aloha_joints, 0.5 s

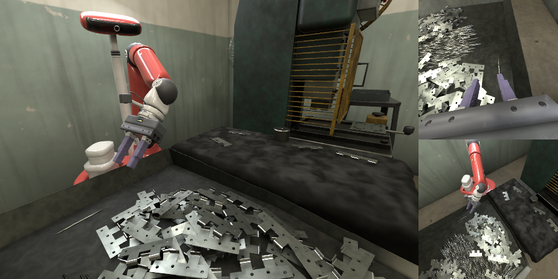R joints 38 4 -28 112 -51 52 -94, 127 -480 642, -44 -57 -69, -82 56 6, 40. Torso joints 103. Camera 300 -939 854, 8 94 -34, 99 -10 -3
[0.664, 0.073, -0.491, 1.961, -0.898, 0.901, -1.640, 0.36, 0.103]

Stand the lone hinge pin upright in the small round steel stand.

[0.763, 0.229, -0.592, 1.984, -0.986, 0.739, -1.414, 0.36, 0.103]
